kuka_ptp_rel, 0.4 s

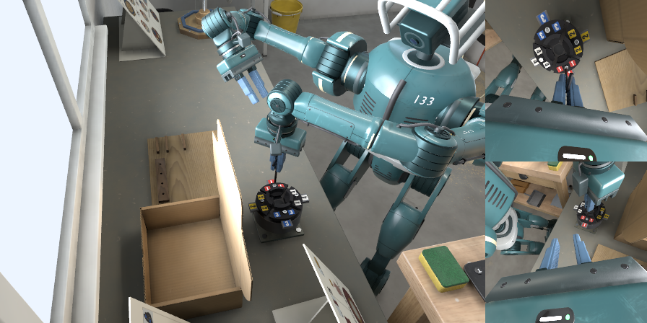R joints 121 85 -93 111 -38 89 -53, 338 -275 277, 0 71 -70, 100 0 0, 28. L joints 107 -11 -90 66 -74 94 -85, 421 -137 177, 0 0 -100, 30 -96 0, 5. Torso joints 317. Base. Camera 985 249 878, -52 -47 -71, -68 74 2

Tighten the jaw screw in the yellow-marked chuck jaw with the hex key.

L: PTP_REL {A1 0.18, A2 -2.56, A3 -3.26, A4 -13.60, A5 0.98, A6 0.65, A7 25.26}
L: GRIP(0.1)
